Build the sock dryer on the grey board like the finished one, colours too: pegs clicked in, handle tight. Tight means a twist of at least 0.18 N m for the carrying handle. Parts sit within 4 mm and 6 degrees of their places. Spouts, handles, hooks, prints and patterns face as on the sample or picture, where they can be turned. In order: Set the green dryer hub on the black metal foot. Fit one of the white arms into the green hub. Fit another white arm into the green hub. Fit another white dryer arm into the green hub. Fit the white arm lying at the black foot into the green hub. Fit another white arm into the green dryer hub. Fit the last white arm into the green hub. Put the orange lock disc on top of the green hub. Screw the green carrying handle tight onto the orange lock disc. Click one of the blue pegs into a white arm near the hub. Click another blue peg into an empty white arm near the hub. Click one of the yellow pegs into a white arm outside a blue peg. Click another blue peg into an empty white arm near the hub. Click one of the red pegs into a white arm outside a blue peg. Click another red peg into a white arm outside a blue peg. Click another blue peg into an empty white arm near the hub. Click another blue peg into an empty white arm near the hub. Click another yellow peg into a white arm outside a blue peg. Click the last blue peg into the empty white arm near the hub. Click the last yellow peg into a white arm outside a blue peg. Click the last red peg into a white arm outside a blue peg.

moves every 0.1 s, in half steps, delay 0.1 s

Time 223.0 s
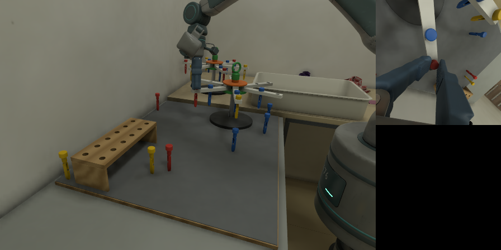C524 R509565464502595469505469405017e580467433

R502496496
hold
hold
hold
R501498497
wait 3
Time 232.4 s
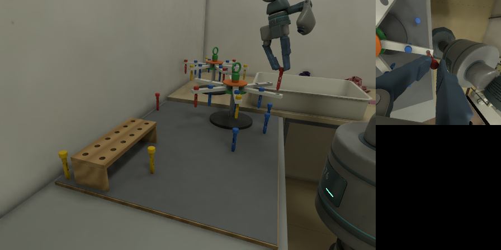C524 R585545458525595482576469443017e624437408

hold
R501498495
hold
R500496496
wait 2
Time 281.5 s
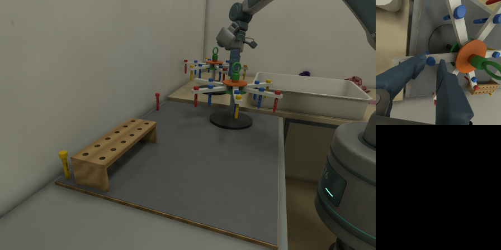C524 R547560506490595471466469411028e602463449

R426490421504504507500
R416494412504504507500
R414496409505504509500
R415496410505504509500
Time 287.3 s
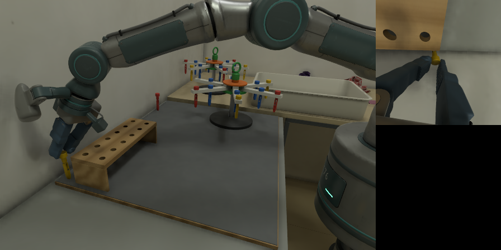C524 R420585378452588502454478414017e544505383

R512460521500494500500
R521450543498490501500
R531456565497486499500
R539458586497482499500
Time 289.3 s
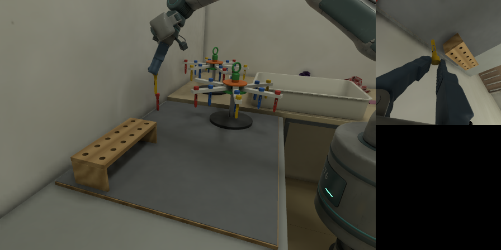C524 R473551468465587464528473408017e574477439

R581474583500476500500
R583474579499476498500
R586474577499476498500
R585476575499476498500
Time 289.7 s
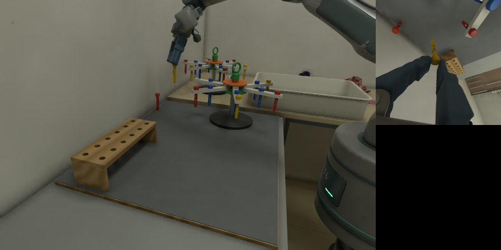C524 R491545487472586458545473415017e579482450

R583476572499476498500
R575484561499480498500
R559490546499484498500
R537498524501490497500
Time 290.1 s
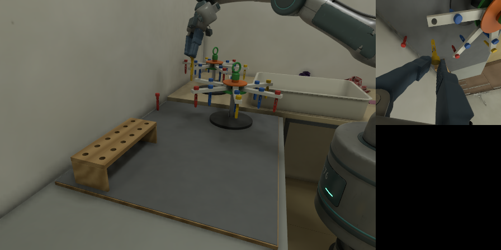C524 R508541502479586453558472423017e582493461

R515502505
R504500495
hold
hold
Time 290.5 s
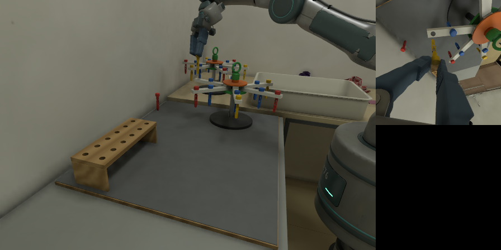C524 R511542504482586453560471425017e582495462

hold
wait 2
R502498492
R503498489
hold
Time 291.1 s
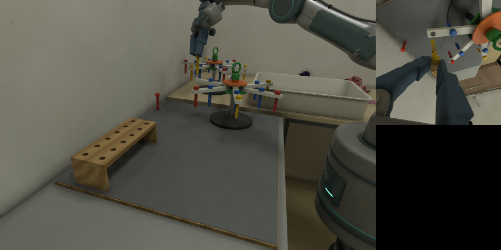C524 R511542504482586453560471425017e583493461

R503498494
hold
hold
R508504507501498502500
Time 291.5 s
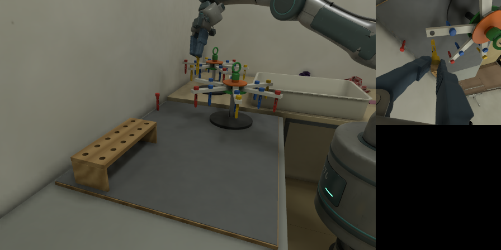C524 R511542503482586453560471425017e583492461

R513512514504496502500
R511510510
hold
hold
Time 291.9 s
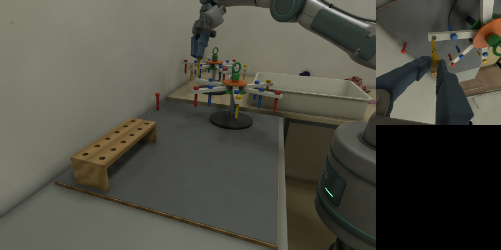C524 R512544506482587454561473426017e583494462

hold
R506500494
R509504492500502500500
R509504492
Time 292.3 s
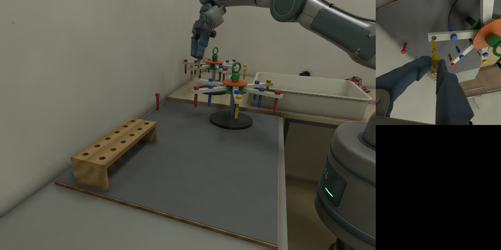C524 R512544506482587454561473426017e584492461

R506502494
R502506496
R501512497
R502520496
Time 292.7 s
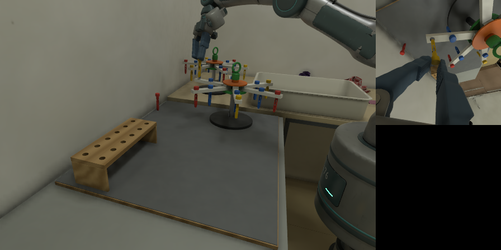C524 R513546505481587454560473425017e584491461

R502528496
R502536496
R502540496
R502540496
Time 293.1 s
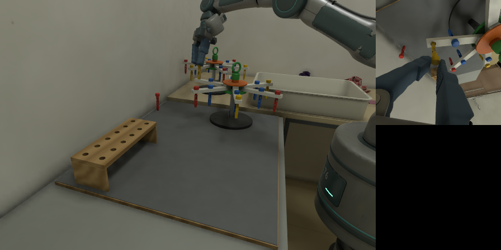C524 R513554505481587454561473425017e584491461

R502536496
R502534496
R502532496
R502524499
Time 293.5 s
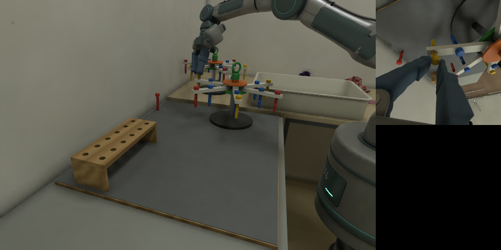C524 R513562505481587454560473425017e584492461

R503518498
R503514498
R502518496
R503518498
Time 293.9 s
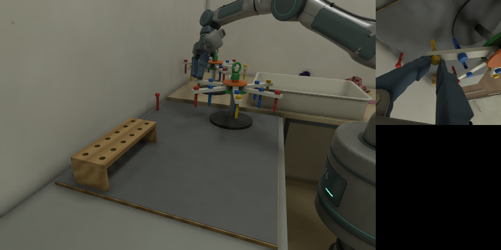C524 R513565505481587454561473425017e584493462

R502514496
R502500496
R502486496
R502484496
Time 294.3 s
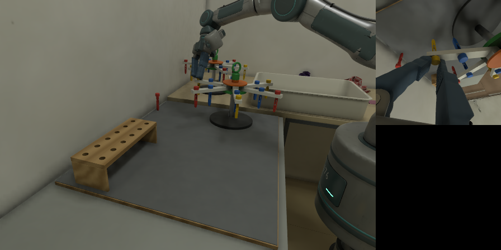C524 R513565505481587454561473425017e584493462

hold
hold
R502496496
hold
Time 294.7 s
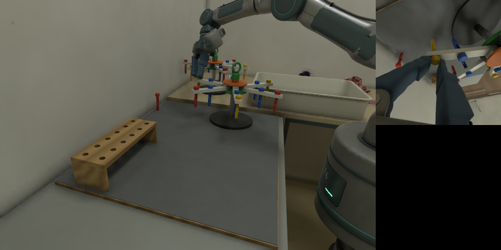C524 R513564505481587454561473425017e584492461

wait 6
R502496496500500500511
hold
hold
hold
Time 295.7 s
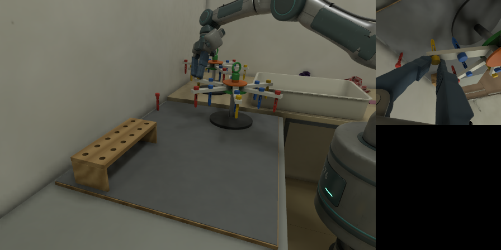C524 R513564505482587454561473425027e584493461

R501494497
R498474497501504502500
R485460495501512502500
R451474496501528502500
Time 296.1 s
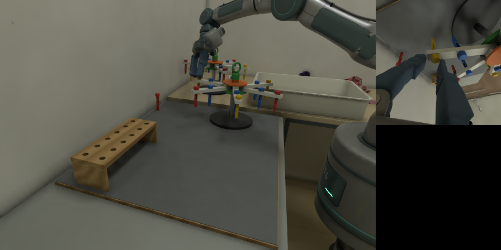C524 R512561505480587454559473424028e584490460

R416504498503544501500
R393526500503556501500
R382532500504562502500
R380534501504564502500
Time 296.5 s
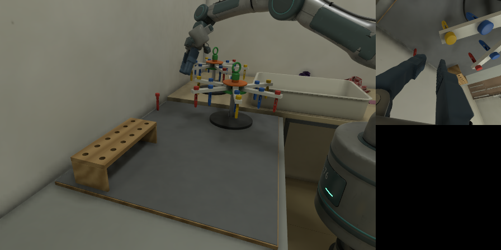C524 R493563505466587465529475408028e578494457

R385534502504562502500
R402530502504554502500
R422530501504544502500
R450528501504528502500
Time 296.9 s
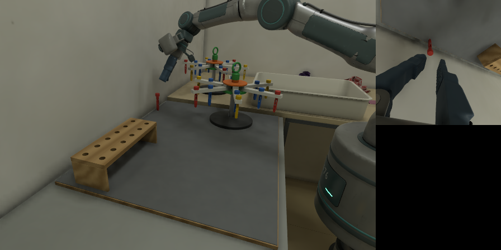C524 R470570506455588484489476403028e569502453

R474526499503516501500
R492514498501508502500
R499502498
hold
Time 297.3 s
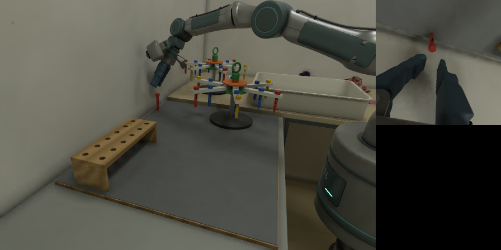C524 R464575506453588489479477405028e567505452

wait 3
R503496498
hold
hold
R503498498
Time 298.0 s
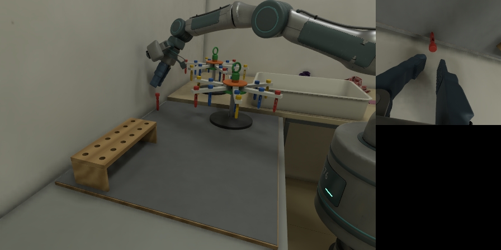C524 R464575506453588490479477405028e567505452

R503506498
R504518500
R503532498
R502540499
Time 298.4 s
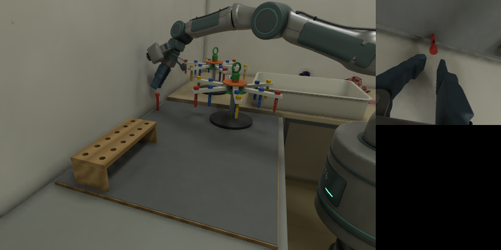C524 R464579507453588490479477405028e567507453

R502532499
R503516498
R503504498
hold
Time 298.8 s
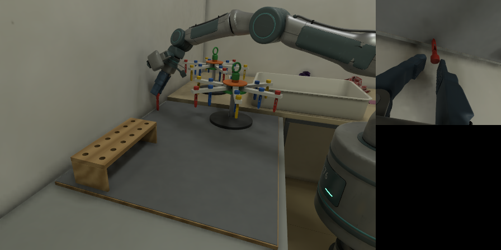C524 R464585507453588490479477405028e566509453

hold
hold
R502496496500500500480
hold
hold
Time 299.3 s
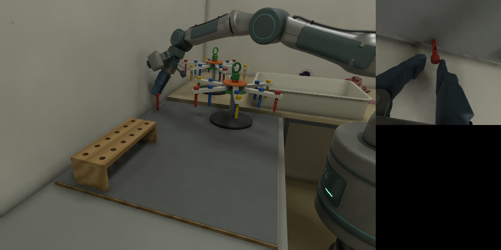C524 R464585507453588489479477405019e566510453

hold
hold
hold
R510476497
R518456499500498500500
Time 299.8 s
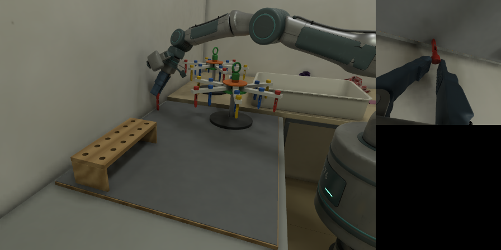C524 R464585507453588489479477405017e567508453

R537438504500494500500
R558436508500492500500
R578428510497490499500
R589424513497488499500
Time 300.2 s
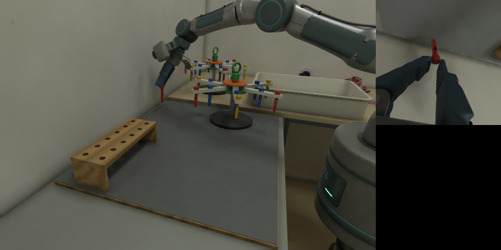C524 R473572509453587488483477404017e574494454

R591422514497486499500
R593424513499486498500
R594426515499486498500
R597428515497486499500
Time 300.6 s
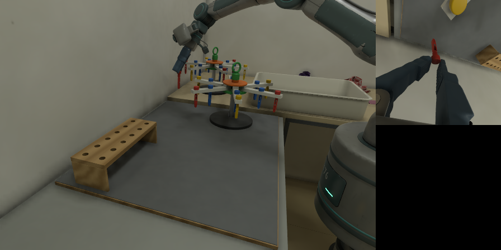C524 R493556513454587482492476403017e586480454

R602438517497486499500
R608450518497484499500
R612464518496484498500
R616476520496484498500
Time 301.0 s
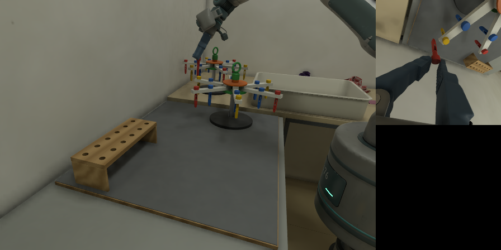C524 R515544517456587476503475403017e598471455

R618484519497482499500
R615486519497482499500
R600490516499486498500
R580496514499488498500
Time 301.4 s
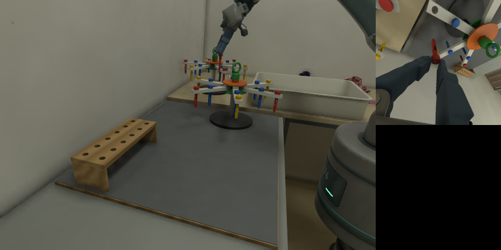C524 R539541522459586469514473405017e608468458

R555508507499492498500
R533516504499496498500
R513512499
hold
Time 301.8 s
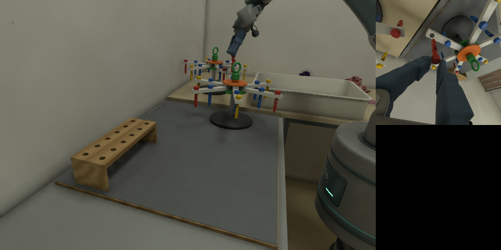C524 R549543524462586467519472406017e611468459

hold
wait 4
R502496499
hold
hold
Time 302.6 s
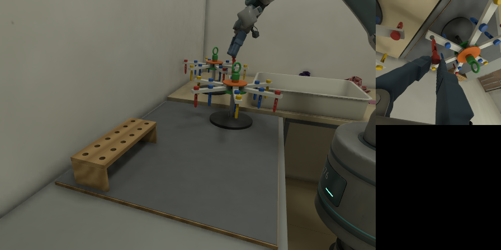C524 R549543524462586467519472406017e611468459

hold
R500502496503498501500
R497506495504498500500
R498512497
R500518496502500499500
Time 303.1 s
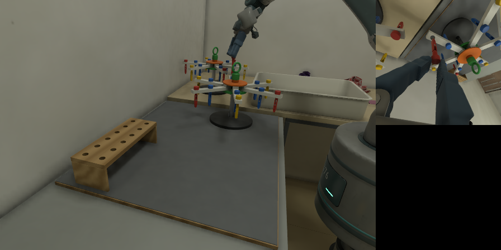C524 R549544524462587468520474406017e611468459

R502524496
R502528496
R502536496
R502540499
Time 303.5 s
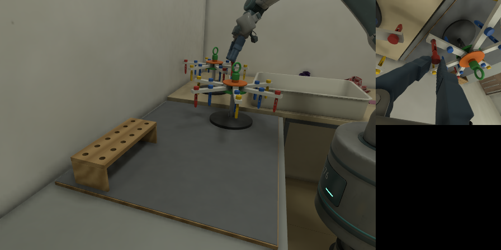C524 R549551523462587468520474405017e610469460

R502540499
R502536496
R502534496
R502530499
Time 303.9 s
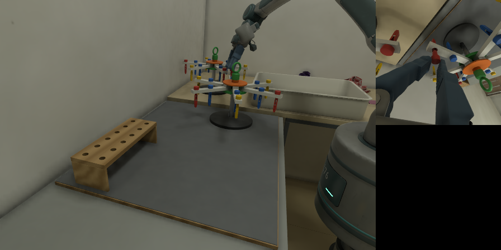C524 R549560523462587468520474405017e609472462

R501526497
R502520496
R503514498
R503518498
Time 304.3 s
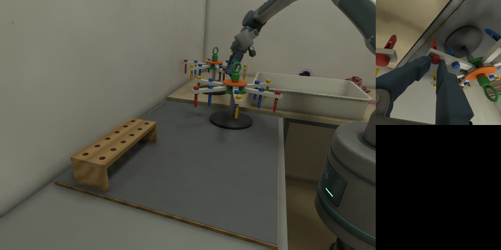C524 R549565523462587469520474405017e609473463

R502518499
R502514499
R503500498500502500500
R505486497500504500500
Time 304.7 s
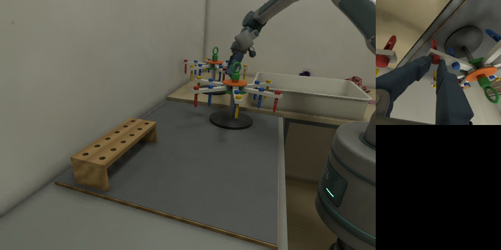C524 R549565523462587468520474405017e609474463

R505482497
hold
hold
hold
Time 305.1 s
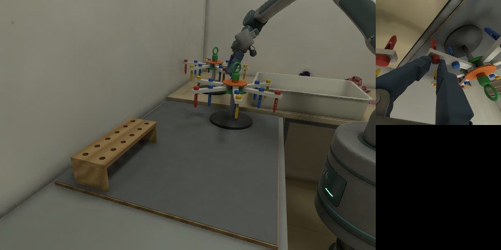C524 R549564523462587469518474405017e610472462

R502496496
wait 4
R501496497
hold
hold
R501496497500500500511
hold
